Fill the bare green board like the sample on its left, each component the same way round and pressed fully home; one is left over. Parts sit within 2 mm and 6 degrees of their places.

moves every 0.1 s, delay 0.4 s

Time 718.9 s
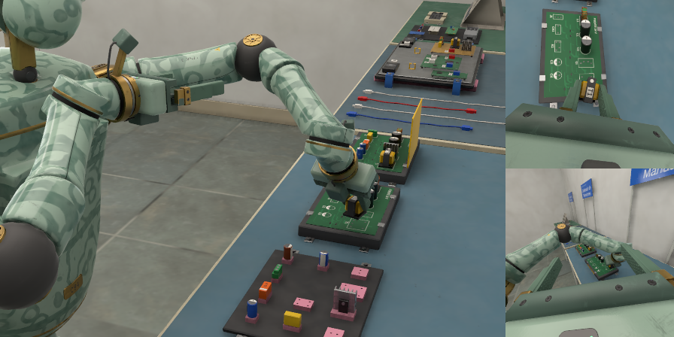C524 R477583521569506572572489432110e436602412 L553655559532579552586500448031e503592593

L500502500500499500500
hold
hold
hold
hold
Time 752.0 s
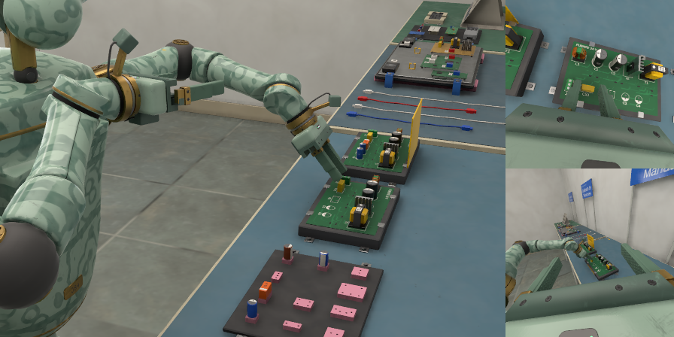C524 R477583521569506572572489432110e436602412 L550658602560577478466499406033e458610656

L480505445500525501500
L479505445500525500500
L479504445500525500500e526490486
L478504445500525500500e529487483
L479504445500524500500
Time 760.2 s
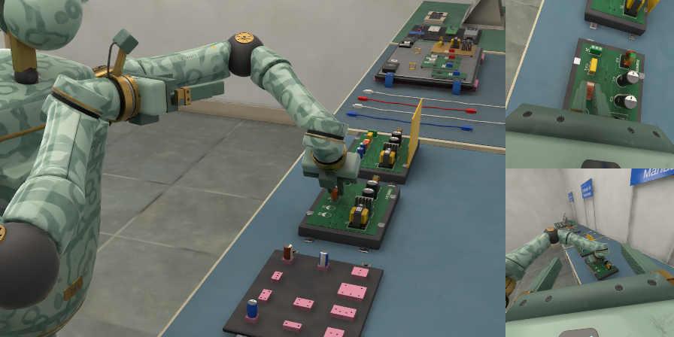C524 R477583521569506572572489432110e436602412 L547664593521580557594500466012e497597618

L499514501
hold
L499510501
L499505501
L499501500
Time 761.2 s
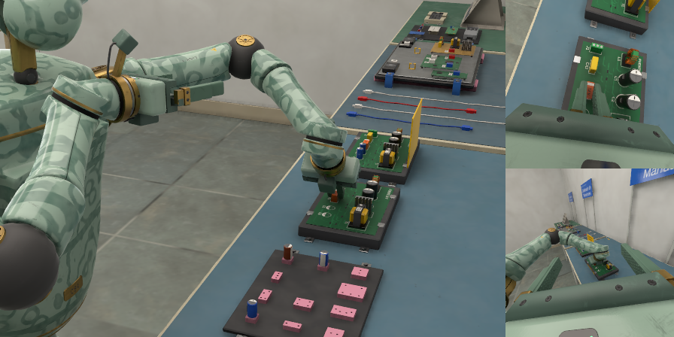C524 R477583521569506572572490432110e436602412 L547666593522579558594499466012e497598617

L499498500500500500510
L499498500500500500508
hold
hold
L499497499
L499491497
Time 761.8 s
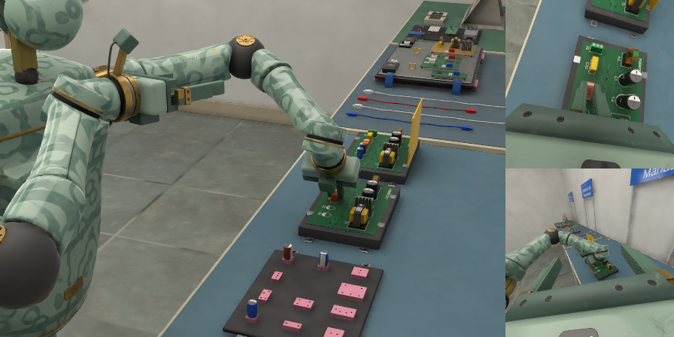C524 R477583521569506572572489432110e436602412 L547666593521579557594499466020e497598617

L496486487500503500500
L493485473500508500500
L491487460500513500500
L489491452500516500500
L488495449500518500512
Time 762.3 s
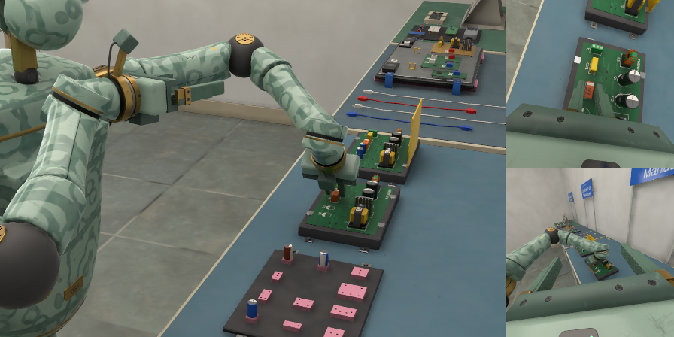C524 R477583521569506572572489432110e436602412 L547664592521579557594499466020e497596617

L488497448500518500500
L489498448500518500500
L489498447500519500500
L488499447500519500500e505496468
L488499448500519500500e504497468
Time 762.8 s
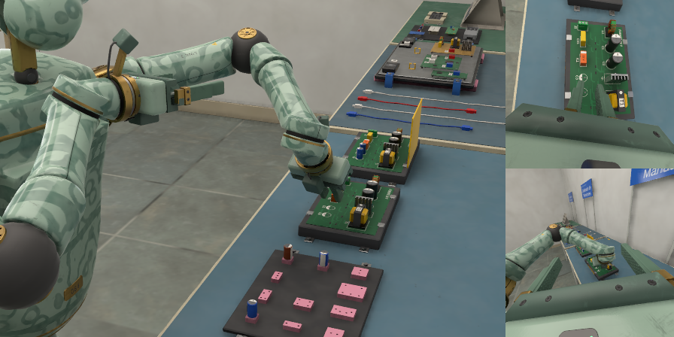C524 R477583521569506572572489432110e436602412 L541658568536579549581499441032e500592605

L489500451500518500500e503500469
L491503454499516500500e502503471
L494504465499513500500
L497507480500508500500
L499507492500504500500
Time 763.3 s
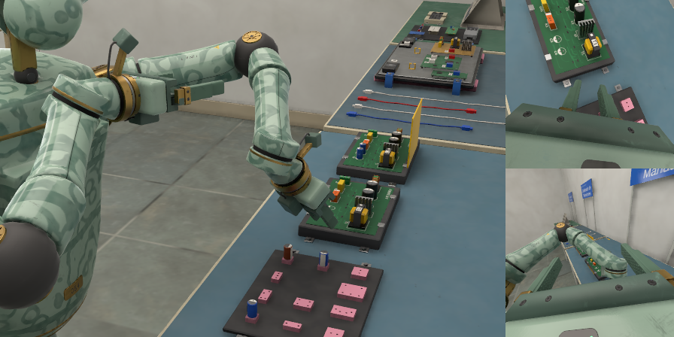C524 R477583521569506572572489432110e436602412 L535657543550579537559500419032e502590591

L501504498
hold
hold
hold
L500502501
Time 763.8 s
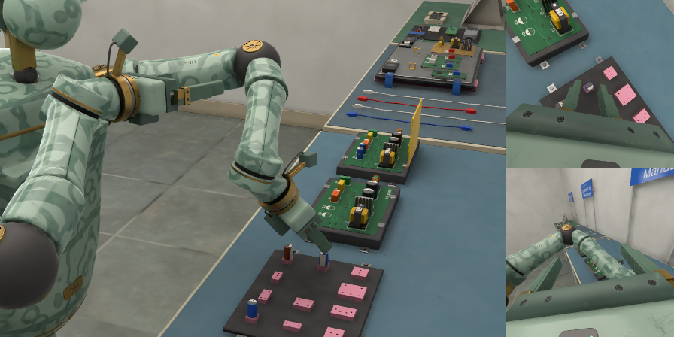C524 R477583521569506572572489432110e436602412 L532660527556579526542500409032e503592581

L502506501
L504511502
L505514503
L504512503
L502508502
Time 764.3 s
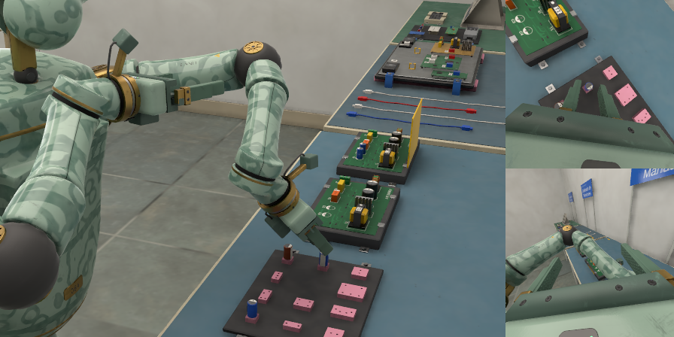C524 R477583521569506572572489432110e436602412 L533661527556579526542500409032e503593581

L501504501
L500501501499500500468
hold
hold
hold
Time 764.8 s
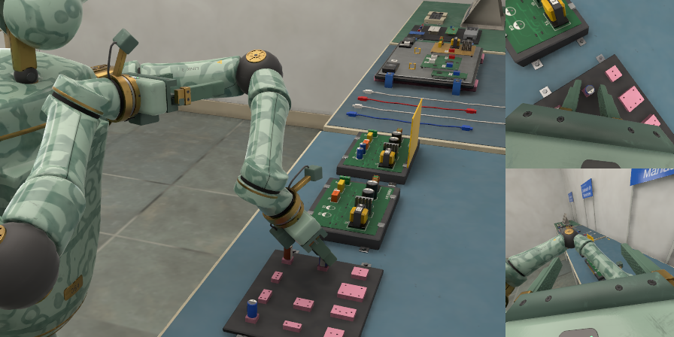C524 R477583521569506572572489432110e436602412 L535667528556579526542500409032e504597581

L499498500
L500493500
L500486502500501500500
L502479509500508500500
L504475518500516500500
L506480526500522500500
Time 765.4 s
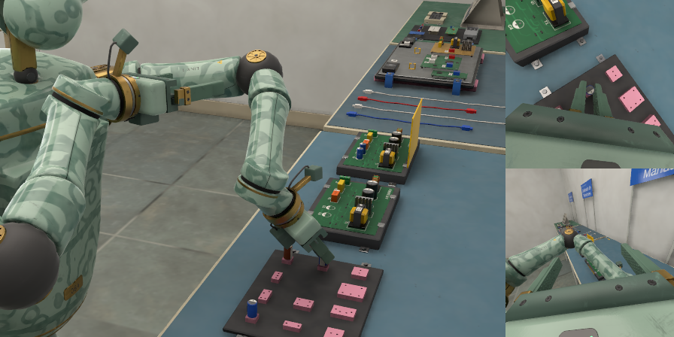C524 R477583521569506572572489432110e436602412 L535667529556579525542499409014e504597582

L506487529501526500500
L506494530501527500500
L505497531500527500500
L505499531500527500500
L505500531500528500500
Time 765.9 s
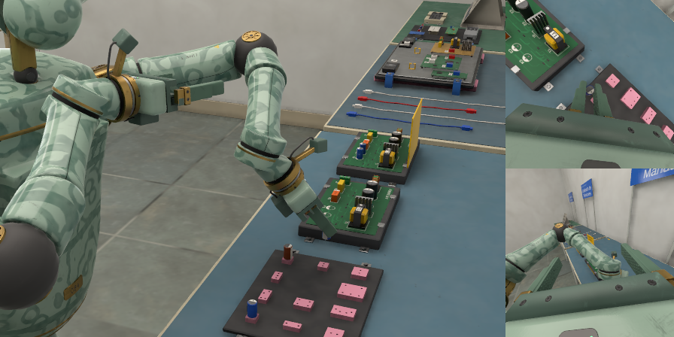C524 R477583521569506572572489432110e436602412 L537657537561579510517499402014e502591597

L504500530500528500500
L503499530500527500500
L503499531500527500500
L504500531500528500500
L504501532500528500500
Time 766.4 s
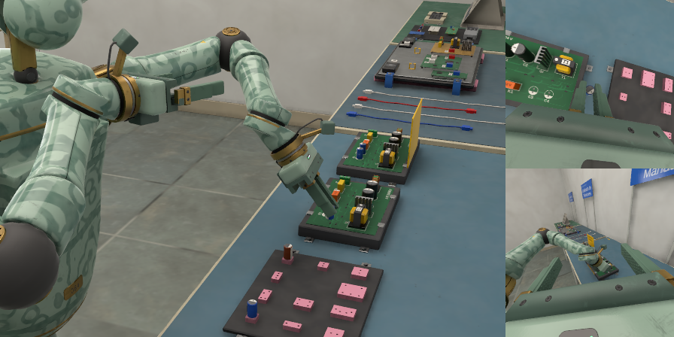C524 R477583521569506572572489432110e436602412 L540656553558579480467500406014e490597629

L503502532500527500500
L501505529500526500500
L501508525500523500500
L501510517500515500500
L500511508500508500500
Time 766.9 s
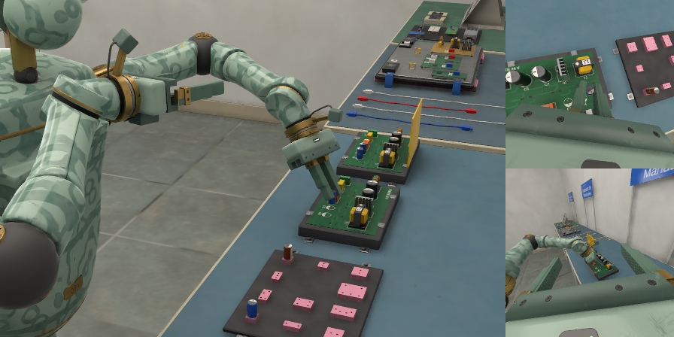C524 R477583521569506572572489432110e436602412 L543656570541579454425500434014e473604647

L499508502
L499503501
hold
hold
L499501499
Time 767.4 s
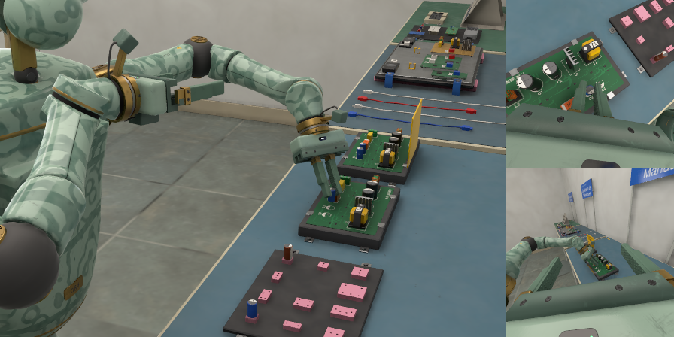C524 R477583521569506572572489432110e436602412 L544661579526579444409500458014e469606650

L499504499499500499500
L499506500
L499506500
L499508500
L499511500
L499514500
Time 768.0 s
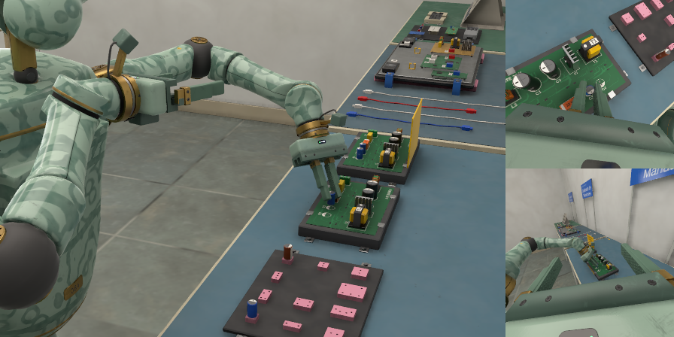C524 R477583521569506572572489432110e436602412 L543663579527578444409500458014e469607650

L500514500
L499514500
hold
L499509500
L499505500
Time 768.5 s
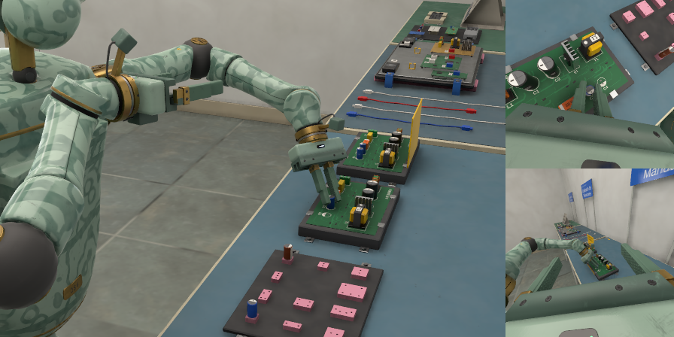C524 R477583521569506572572489432110e436602412 L543665579528577443409501458014e469607650

L500501500
L499498500
hold
hold
hold
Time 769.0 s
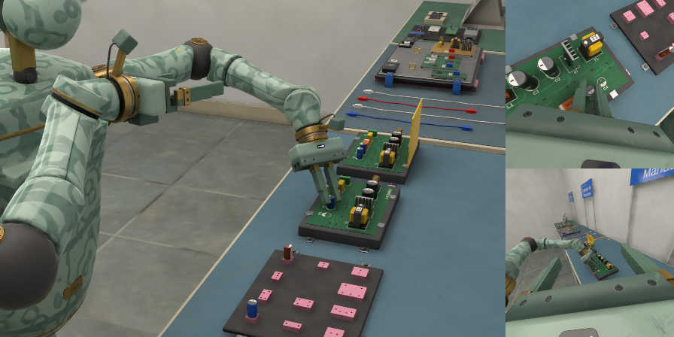C524 R477583521569506572572489432110e436602412 L543665579527578443409500458014e469608650

L499497500500500500510
L499497500500500500508
hold
hold
L500497501
L499491503
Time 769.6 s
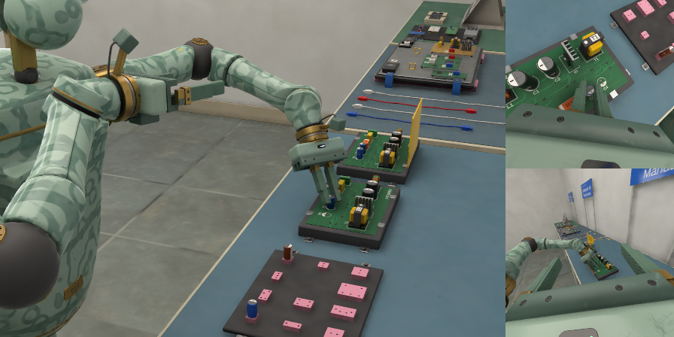C524 R477583521569506572572489432110e436602412 L543665579527578444409500458016e470607650

L497483506
L495475508
L491472499500503500500
L485476481500507500500
L481485464500510501510e510491494
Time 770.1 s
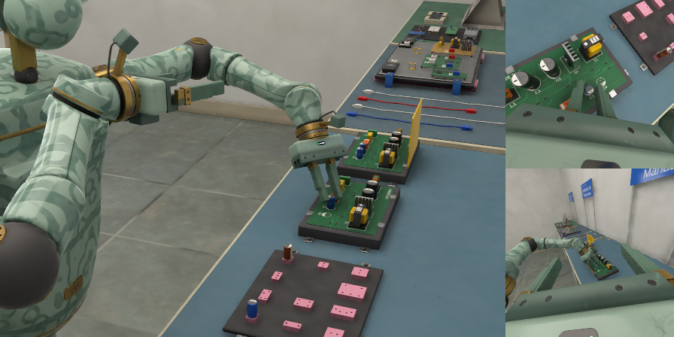C524 R477583521569506572572489432110e436602412 L543662580527578443409500458022e469607650

L479495454500511501500e517488489
L479501450500512500500e522488486
L479503450500512500500e524491481
L479503450500512500500e525491479
L479503449500512500500e526489476
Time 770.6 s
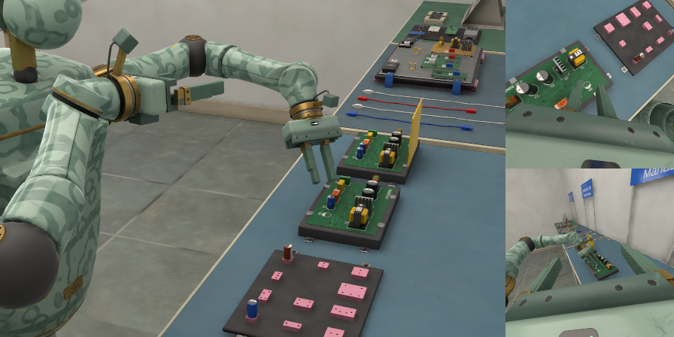C524 R477583521569506572572489432110e436602412 L537651574522578441406500466032e468605651

L478504449499512500500e528491471
L479504450499512500500
L480503450500512500500
L479502450500512500500
L479503450499512500500
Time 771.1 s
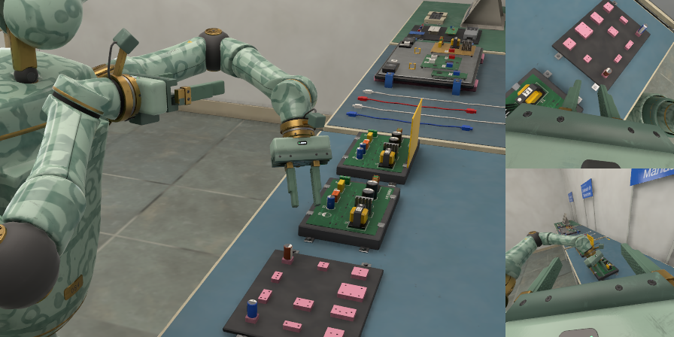C524 R477583521569506572572489432110e436602412 L526652547508579439401500487032e481599640

L480504450499512500500
L480504450500512500500e520497456
L479504450500512500500e518499452
L480506452499511500500e514502455
L482507456499510500500e511507456
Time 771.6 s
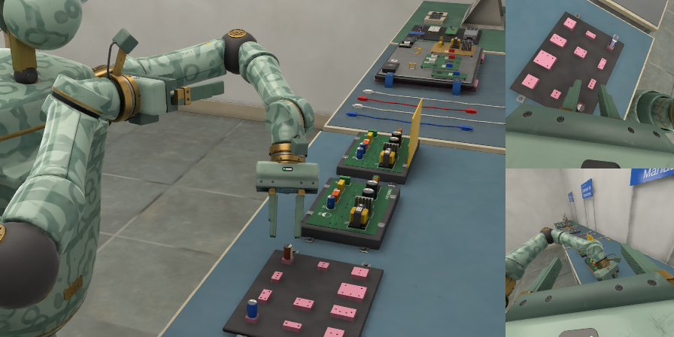C524 R477583521569506572572489432110e436602412 L514654521494579439400500509032e495596621

L486508466499508500500e507507465
L492509479e504507478
L497507490499501499500
hold
L499500500500500500500
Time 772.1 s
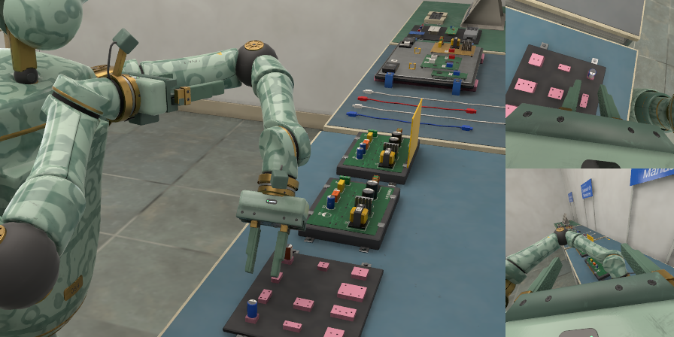C524 R477583521569506572572489432110e436602412 L504657495481579441405500530032e503597597

hold
hold
L500502499
L499506498
L498511496
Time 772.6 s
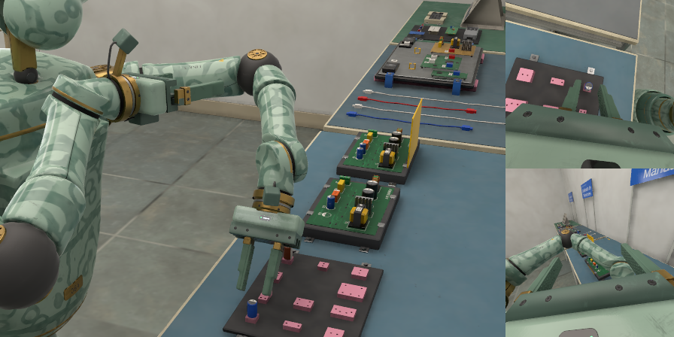C524 R477583521569506572572489432110e436602412 L501660489479578442406500534032e504599590

L498514494
L498512495500501500500
L498508497
L499503499
L499501500500500500468
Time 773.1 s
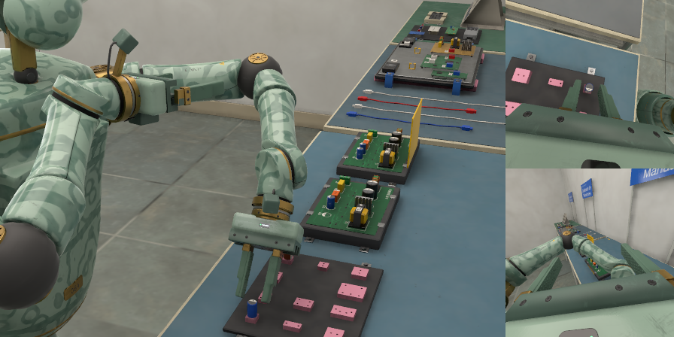C524 R477583521569506572572489432110e436602412 L501664488479578442406500534032e504600589

hold
hold
hold
L500498500
L500494500
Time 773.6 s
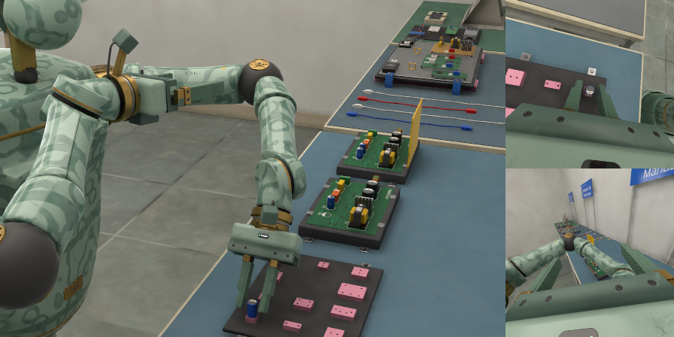C524 R477583521569506572572489432110e436602412 L500667486478578442406500535015e505603587

L500488502500499500500
L504480510500494500500
L510475520500489499500
L516478533500483500500
L520486542500478500500
L522493546500475500500
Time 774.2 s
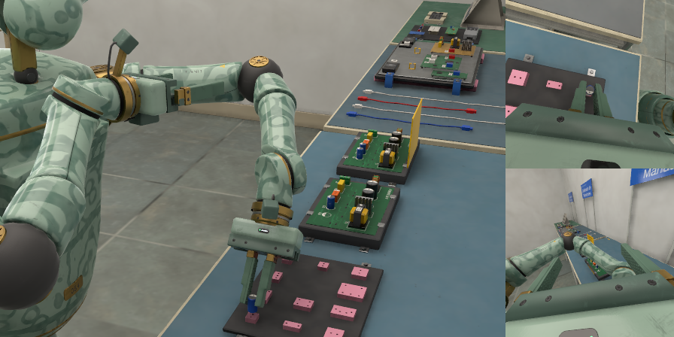C524 R477583521569506572572490432110e436602412 L501664487479578442406500533014e505602588

L522497547500475500500
L522499547501475501500e483490537
L522500548501475501500
L522500548501474500500
L522500549500474500500e481512537
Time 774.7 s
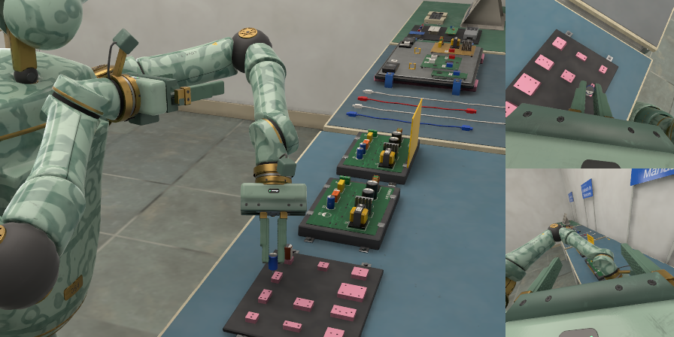C524 R477583521569506572572489432110e436602412 L511656507502578438400500497014e500592607

L523500549500474500500e481514535
L523500550501474500500
L523500550501474500500
L522501550501475500500
L522502551501475500500
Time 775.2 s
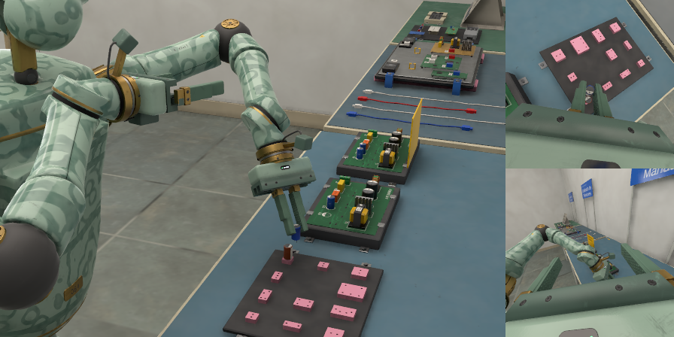C524 R477583521569506572572489432110e436602412 L523655532529578445412499452014e490592628

L521503551501474500500
L519506547501476500500
L516510539501480500500
L511512525501487500500
L505511512501494500500
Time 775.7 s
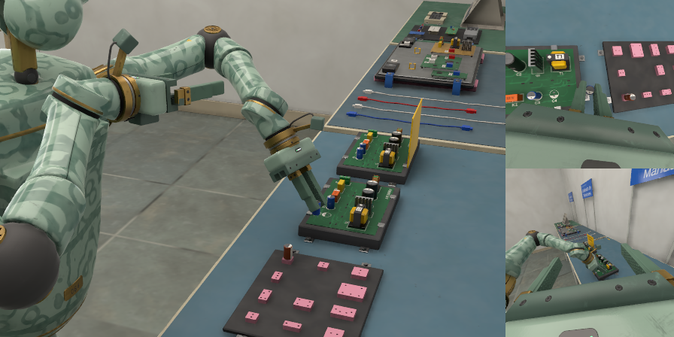C524 R477583521569506572572489432110e436602412 L535656558551578463443498418014e479599642

L501507504
hold
hold
hold
L500502500
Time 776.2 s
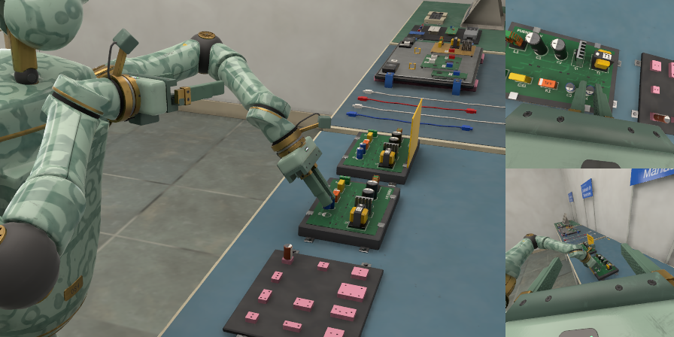C524 R477583521569506572572489432110e436602412 L541661573558578478465499406014e474603646

L500504500
L500505500
L500506500
L500508500
L499511500
L499514500501500500500
